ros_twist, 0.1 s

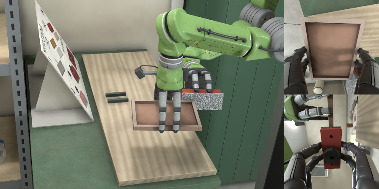R 359 126 159, 17 99 0, -1 1 -100, 39, tips 18 -27 145, 18 28 146, -18 28 146, -18 -27 145. L 490 200 166, 0 0 -100, -17 -98 0, 126, tips 18 73 146, 18 -71 147, -18 -71 146, -18 73 146. Base. Camera 849 1221 870, -23 -82 -52, -97 24 6

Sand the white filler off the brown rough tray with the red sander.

right_twist: {linear: {x: 0.092, y: -0.014, z: -0.003}, angular: {x: 0.00, y: 0.00, z: 0.00}}
right_gripper: {position: 0.024}
right_thumb: {thumb_x: 0.000, thumb_y: 0.000, thumb_z: 0.000}
right_index: {index_x: 0.000, index_y: 0.000, index_z: 0.000}
right_middle: {middle_x: 0.000, middle_y: 0.000, middle_z: 0.000}
right_ring: {ring_x: 0.000, ring_y: 0.000, ring_z: 0.000}
left_twist: {linear: {x: 0.000, y: 0.000, z: 0.000}, angular: {x: 0.00, y: 0.00, z: 0.00}}
left_gripper: {position: 0.114}
left_thumb: {thumb_x: 0.000, thumb_y: 0.000, thumb_z: 0.000}
left_index: {index_x: 0.000, index_y: 0.000, index_z: 0.000}
left_middle: {middle_x: 0.000, middle_y: 0.000, middle_z: 0.000}
left_ring: {ring_x: 0.000, ring_y: 0.000, ring_z: 0.000}
cmd_vel: {linear: {x: 0.000, y: 0.000}, angular: {z: 0.00}}
